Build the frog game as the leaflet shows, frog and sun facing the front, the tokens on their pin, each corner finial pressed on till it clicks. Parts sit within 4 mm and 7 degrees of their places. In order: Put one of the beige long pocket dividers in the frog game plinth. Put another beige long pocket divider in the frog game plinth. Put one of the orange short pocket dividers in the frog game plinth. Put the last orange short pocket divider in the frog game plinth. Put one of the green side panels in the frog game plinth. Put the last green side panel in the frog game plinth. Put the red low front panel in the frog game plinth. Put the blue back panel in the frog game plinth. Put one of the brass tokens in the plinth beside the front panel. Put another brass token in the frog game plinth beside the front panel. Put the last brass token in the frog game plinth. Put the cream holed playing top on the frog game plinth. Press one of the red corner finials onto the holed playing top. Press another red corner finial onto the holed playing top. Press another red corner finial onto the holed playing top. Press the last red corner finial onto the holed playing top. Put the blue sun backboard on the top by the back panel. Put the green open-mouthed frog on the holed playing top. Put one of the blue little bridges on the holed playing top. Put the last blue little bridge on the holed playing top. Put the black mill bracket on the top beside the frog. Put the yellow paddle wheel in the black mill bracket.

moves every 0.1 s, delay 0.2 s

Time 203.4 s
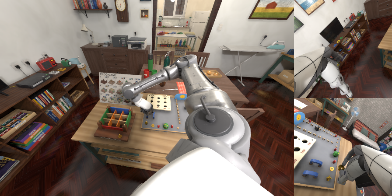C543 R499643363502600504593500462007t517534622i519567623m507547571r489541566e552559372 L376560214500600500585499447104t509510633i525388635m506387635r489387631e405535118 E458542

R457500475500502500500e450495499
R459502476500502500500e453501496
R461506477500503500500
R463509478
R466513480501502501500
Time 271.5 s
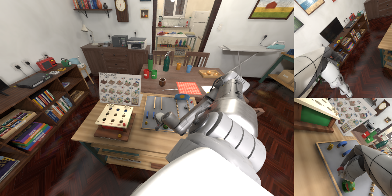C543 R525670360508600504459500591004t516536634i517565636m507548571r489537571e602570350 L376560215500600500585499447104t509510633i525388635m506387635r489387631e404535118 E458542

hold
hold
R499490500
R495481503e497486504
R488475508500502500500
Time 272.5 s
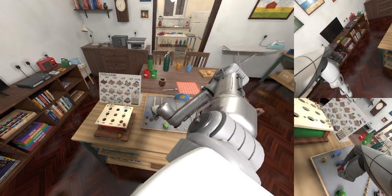C543 R515655366508600504464499593004t516537634i517565635m507548571r489537571e598563354 L375560215500600500585500447104t509510633i525388635m506387635r489387631e404535118 E458542

R456481525502508500500e459512521
R456484523502509500500e457515519
R458487520502509500500e457516516
R461489517502508500500e457515513
R465492513502508499500e459513511
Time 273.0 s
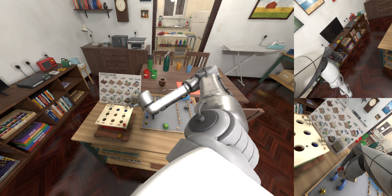C543 R492644380508600504478498598004t516537634i517565635m507548571r489537571e578570364 L376560214500600500585499447104t509510633i525388635m506387635r489387631e404535118 E458542

R468495510502508500500e460512508
R472500506502507500500
R477504502502505500500
R484508499502503500500
R491510499501502500500
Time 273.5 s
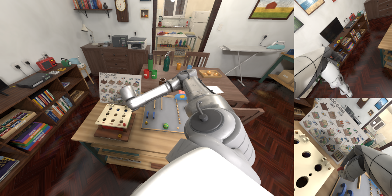C543 R473641387510599505493496600004t516537634i517565635m507548571r489537571e557577369 L376560214500600500585499447104t509510633i525388635m506387635r489387631e405535118 E458542

R497509499
R500506500
R501503499
hold
hold
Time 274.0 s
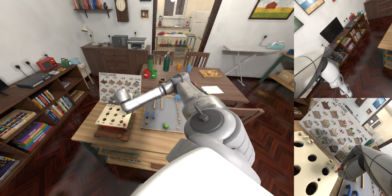C543 R467646387511599506497494600004t516537634i517565635m507548571r489537571e550581369 L376560214500600500585499447104t509510633i525388635m506387635r489387631e405535118 E458542

hold
R501501500500500501500
R501503500
R502503500
R501502500
hold
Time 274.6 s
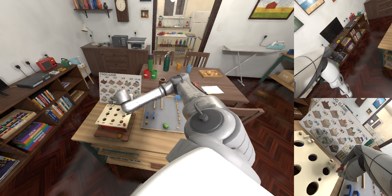C543 R467647387510599506497494600004t516537634i517565635m507548571r489537571e551582369 L376560214501600500585499447104t509510633i525388635m506387635r489387631e405535118 E458542

hold
hold
R501501500500500501500
R502503500
R502504500
R501504500
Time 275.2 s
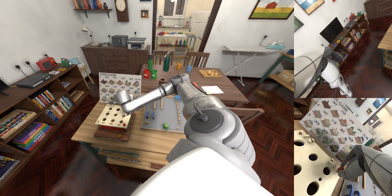C543 R467648387509599506497494600004t516537634i517565635m507548571r489537571e551583369 L376560214501600500585499447104t509510633i525388635m506387635r489387631e405535118 E458542

hold
R501501499
hold
hold
hold
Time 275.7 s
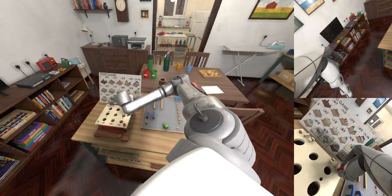C543 R467650387509599506497494600004t516536634i517565635m507548571r489537571e551584368 L376560214500600500585499447104t509510633i525388635m506387635r489387631e405535118 E458542

hold
R501501500
R501502500
R501503500
R501504500
R501504499
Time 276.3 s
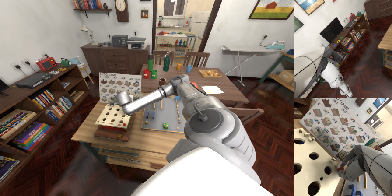C543 R467650387509599506497494600004t516536634i517565635m507548571r489537571e551584368 L376560214500600500585499447104t509510633i525388635m506387635r489387631e405535118 E458542

R501505499
R501507500
R501508500
R502507500e500501500
R503506500r500499502e500498501
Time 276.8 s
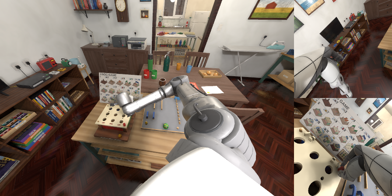C543 R467652387509599506497494600003t516537634i517565635m507548571r489537571e550585368 L376560214500600500585499447104t509510633i525388635m506387635r489387631e405535118 E458542

R503507500e500501500
R503507500499500500500
hold
hold
R503505500
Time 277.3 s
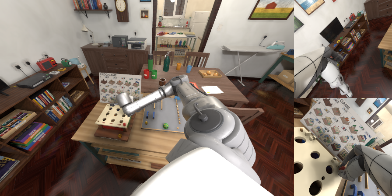C543 R467652387508599506496494600002t517538634i518564635m507548571r489536572e550584369 L376560215500600500585499447104t509510633i525388635m506387635r489387631e404535119 E458542

R503503500
R503501500
R503499500
R503497500
R503496500
hold
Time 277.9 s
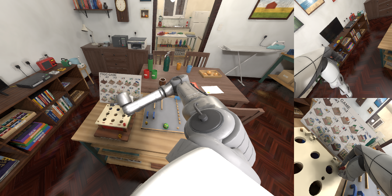C543 R467652387509599505496495600002t516538634i518564635m507548571r489536572e551584368 L376560214501600500585499447104t509510633i525388635m506387635r489387631e405535118 E458542

hold
hold
R502500500t502512496i501488496
Rt501504499i501496499
Rt500499500i500501500
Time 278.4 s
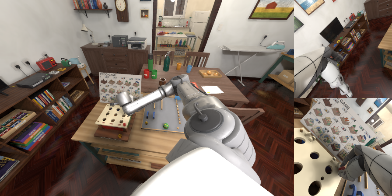C543 R467651387509599505496495600002t516538634i518564635m507548571r489536572e551584368 L376560214501600500585499447104t509510633i525388635m506387635r489387631e405535118 E458542

hold
R502500500t500499500i500501500
hold
Rt500497500i500503500
Rt499496500i499504500
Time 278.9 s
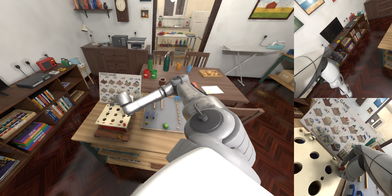C543 R467651387509599505497495600005t516536634i518566635m507548571r489536572e551584368 L376560214501600500585499447104t509510633i525388635m506387635r489387631e405535118 E458542

Ri499504499
Ri499502500m500500502r500503500
Rt500499500m500498504r500505500
Rt500499500m500498505r500505500
Rm500499504r500504499
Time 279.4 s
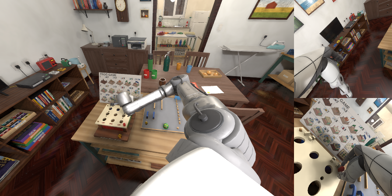C543 R467652387509599505497495600011t515531634i517570635m507547572r489537572e551584368 L376560214500600500585499447104t509510633i525388635m506387635r489387631e405535118 E458542

hold
Rm500500502
Rm500500502r500501500
Rm500501502
R501497500498500500500
R502496500497501501500m500501501
R502495501497501501500m500501501
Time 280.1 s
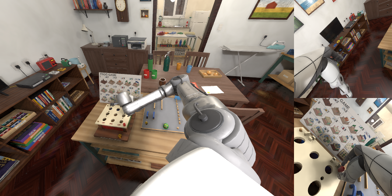C543 R467651387509599505497495600011t515531634i517571636m507546578r489543571e551584368 L376560214500600500585499447104t509510633i525388635m506387635r489387631e405535118 E458542

R502497500497501500500m500501501
R501498500
hold
hold
Rt500502500i499498500
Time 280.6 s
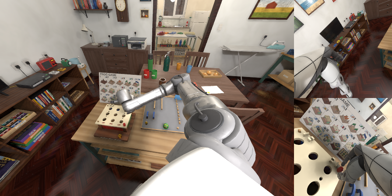C543 R468650387508600500498500600012t515531634i517571635m507547580r489543571e552582369 L376560214500600500585499447104t509510633i525388635m506387635r489387631e405535118 E458542

Rt501504500i500495500
Ri500495500
Rt501504500i501494500
Rt501503500i501494500
Rt500508498i501491497r500500499
Rt502522492i504478490m500500497r500500497
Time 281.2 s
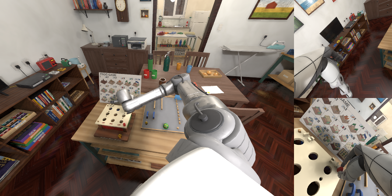C543 R468650387508600500498500600006t516534634i517566636m507547580r489543571e552582369 L376560214500600500585499447104t509510633i525388635m506387635r489387631e405535118 E458542

Rt504535484i507466482
Rt504536482i507465481m500500496r500500497
Rt505536482i507465481m500500497r500500497
Rt504536483m500500497r500500497
Rt504536483m500500497r500500497
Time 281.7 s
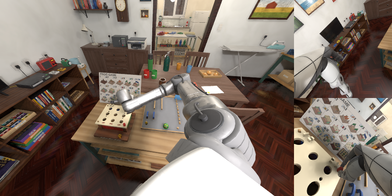C543 R468650387508600500498500600003t516537634i517564635m507547577r489543568e552582369 L376560214500600500585499447104t509510633i525388635m506387635r489387631e405535118 E458542

Rt504536483m500500497r500501497
Rr500496502
Rr500497503
Rm500500499r500497503
Rr500497503
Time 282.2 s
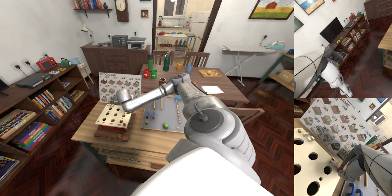C543 R468650387508600500498500600003t516537634i517563635m507548572r489543564e552582369 L376560214500600500585499447104t509510633i525388635m506387635r489387631e405535118 E458542

Rr500497503
Rr500497503
hold
hold
hold
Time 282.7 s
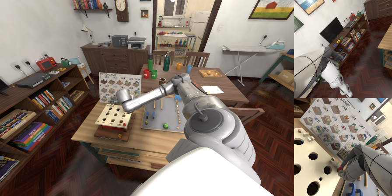C543 R468650387508600500498500600003t516537634i517563635m507548572r489536571e552582369 L376560214500600500585499447104t509510633i525388635m506387635r489387631e405535118 E458542

hold
R501497500
R501495500
R501493499
R501492499
R501493500
R501495500
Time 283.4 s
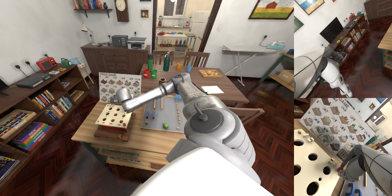C543 R468648387508600500498500600003t516537634i517563635m507548572r489536571e552582369 L376560214500600500585499447104t509510633i525388635m506387635r489387631e405535118 E458542

R501497500
hold
hold
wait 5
R501500499503500502500
R502500498505500503500
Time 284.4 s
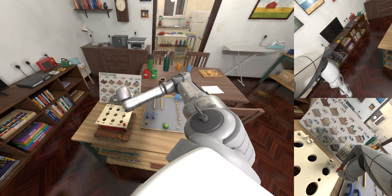C543 R468646387508600500498500600003t516537634i517563635m507548572r489536571e552581369 L376560214500600500585499447104t509510633i525388635m506387635r489387631e405535118 E458542

R502502498504500502500
R502504499
R501504500
R501504500
R501503499
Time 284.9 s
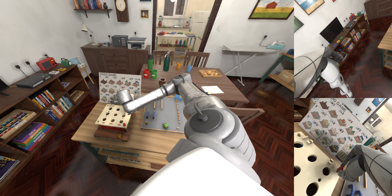C543 R468648387506600506498495600003t516537634i517563635m507548572r489536571e553582368 L376560214500600500585499447104t509510633i525388635m506387635r489387631e405535118 E458542

hold
R501500500
hold
hold
hold
R501500499
